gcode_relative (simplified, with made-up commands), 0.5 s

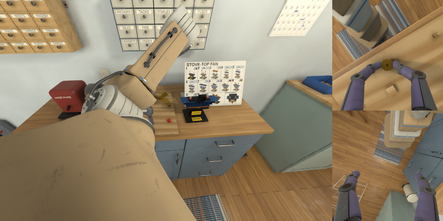R 295 -181 255, 0 0 -100, 0 100 0, 126, tips 0 -74 146, 0 74 147. L 111 488 33, -19 -17 -97, -65 76 -1, 21, tips 0 18 146, 0 -19 146. Base. Head 65 42. Camera 54 78 520, 31 67 -67, 91 -42 0

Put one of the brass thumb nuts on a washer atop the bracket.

T1 G91 G1 X-0.3 Y-0.4 Z0.0
T2 G91 G1 X-0.2 Y-1.0 Z47.0 A0.1 B-0.2 C-0.4 S5.7
T2 M100 (thumb) 0.0 -1.2 -0.8
T2 M100 (index) 0.0 2.2 -0.7
